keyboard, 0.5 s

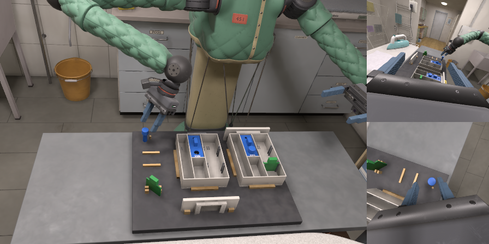R -36 720 764, -38 87 -30, -63 0 78, 48. L 514 532 703, -95 7 -30, -30 -1 95, 110. Camera 825, 7 67 74, 99 -11 0

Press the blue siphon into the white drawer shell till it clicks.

R> a11 w4 q2 L> a1
